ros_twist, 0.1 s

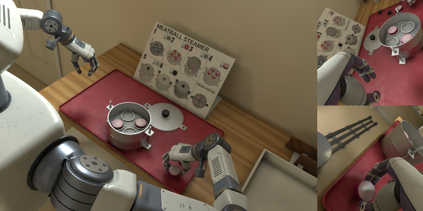R 465 -254 41, 1 0 -100, -20 98 0, 40, tips 15 19 124, 24 74 125, 7 74 125, -10 40 61, -21 40 55. L 501 235 206, 0 0 -100, -58 82 0, 25, tips 15 -27 125, 24 -67 126, 6 -67 125, -10 -40 66, -21 -39 59. Base. Camera -104 -451 952, 62 34 -71, 58 -80 12

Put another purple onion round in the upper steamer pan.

right_twist: {linear: {x: 0.020, y: 0.089, z: 0.207}, angular: {x: -0.04, y: 0.01, z: 0.45}}
right_gripper: {position: 0.025}
right_thumb: {thumb_x: 0.000, thumb_y: 0.000, thumb_z: 0.000}
right_index: {index_x: 0.000, index_y: 0.000, index_z: 0.000}
right_middle: {middle_x: 0.000, middle_y: 0.000, middle_z: 0.000}
right_ring: {ring_x: 0.000, ring_y: 0.000, ring_z: 0.000}
right_little: {little_x: 0.000, little_y: 0.000, little_z: 0.000}
left_twist: {linear: {x: 0.000, y: 0.000, z: 0.000}, angular: {x: 0.00, y: 0.00, z: 0.00}}
left_gripper: {position: 0.025}
left_thumb: {thumb_x: 0.000, thumb_y: 0.000, thumb_z: 0.000}
left_index: {index_x: 0.000, index_y: 0.000, index_z: 0.000}
left_middle: {middle_x: 0.000, middle_y: 0.000, middle_z: 0.000}
left_ring: {ring_x: 0.000, ring_y: 0.000, ring_z: 0.000}
left_little: {little_x: 0.000, little_y: 0.000, little_z: 0.000}
cmd_vel: {linear: {x: 0.000, y: 0.000}, angular: {z: 0.00}}
